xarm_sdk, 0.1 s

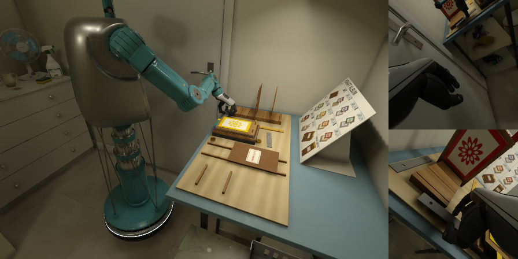R 555 -196 22, 0 0 -100, 60 -80 0, 9, tips 18 30 107, 18 63 108, 6 45 63. L 370 178 62, 0 0 -100, -87 50 0, 15, tips 15 -32 124, 21 -62 125, 4 -62 126. Base. Camera -116 -969 540, 43 74 -52, 86 -51 -1
right.set_servo_cartesian([554.9, -195.7, 22.3, -179.9, 0.1, 36.9])
right.set_gripper_position(76)
right.move_thumb(17.6, 30.2, 106.8)
right.move_index(17.7, 62.8, 108.0)
right.move_middle(6.3, 44.7, 62.9)
left.set_servo_cartesian([369.9, 178.3, 62.0, -179.9, 0.0, -120.0])
left.set_gripper_position(132)
left.move_thumb(14.6, -32.0, 123.9)
left.move_index(21.1, -61.6, 125.4)
left.move_middle(4.1, -62.1, 125.5)
base.move(0.0, 0.0, 0.0)

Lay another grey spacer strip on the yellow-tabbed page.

right.set_servo_cartesian([554.9, -195.7, 31.3, -179.9, 0.2, 37.0])
right.set_gripper_position(0)
right.move_thumb(18.4, 34.1, 104.4)
right.move_index(18.1, 58.5, 106.3)
right.move_middle(6.3, 44.7, 62.7)
left.set_servo_cartesian([369.7, 178.4, 62.1, -179.9, 0.0, -120.0])
left.set_gripper_position(130)
left.move_thumb(14.6, -31.7, 123.9)
left.move_index(20.3, -61.6, 125.4)
left.move_middle(4.1, -62.2, 125.5)
